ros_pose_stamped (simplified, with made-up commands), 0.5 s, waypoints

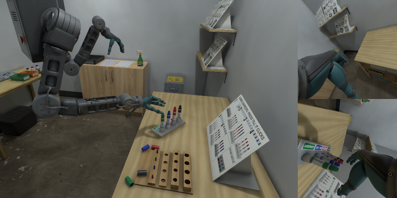R 439 -431 185, 60 -74 -31, 78 63 0, 86, tips 16 -3 125, 24 97 126, 6 99 125, -10 40 66. L 454 70 421, 0 0 -100, -100 0 0, 96, tips 15 12 123, 21 -106 124, 4 -106 125, -13 -107 122. Camera -189 -1026 669, 59 67 -44, 76 -65 2
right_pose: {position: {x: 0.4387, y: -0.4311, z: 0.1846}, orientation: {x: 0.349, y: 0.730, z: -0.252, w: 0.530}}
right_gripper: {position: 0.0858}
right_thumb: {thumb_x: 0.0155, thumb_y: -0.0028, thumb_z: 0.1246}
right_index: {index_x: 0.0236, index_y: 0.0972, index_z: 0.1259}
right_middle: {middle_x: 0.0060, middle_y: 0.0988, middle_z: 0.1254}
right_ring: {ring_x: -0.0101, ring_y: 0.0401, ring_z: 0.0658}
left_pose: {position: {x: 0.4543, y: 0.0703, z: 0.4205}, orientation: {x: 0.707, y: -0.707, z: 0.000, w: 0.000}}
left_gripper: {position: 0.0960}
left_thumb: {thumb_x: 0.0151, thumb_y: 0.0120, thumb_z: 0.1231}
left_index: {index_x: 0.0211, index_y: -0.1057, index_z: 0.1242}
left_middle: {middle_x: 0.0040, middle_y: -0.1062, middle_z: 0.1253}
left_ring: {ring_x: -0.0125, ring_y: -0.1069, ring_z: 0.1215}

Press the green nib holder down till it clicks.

right_pose: {position: {x: 0.4405, y: -0.4321, z: 0.1886}, orientation: {x: 0.377, y: 0.793, z: -0.208, w: 0.432}}
right_gripper: {position: 0.0414}
right_thumb: {thumb_x: 0.0148, thumb_y: 0.0215, thumb_z: 0.1244}
right_index: {index_x: 0.0236, index_y: 0.0760, index_z: 0.1257}
right_middle: {middle_x: 0.0060, middle_y: 0.0756, middle_z: 0.1254}
right_ring: {ring_x: -0.0101, ring_y: 0.0404, ring_z: 0.0652}
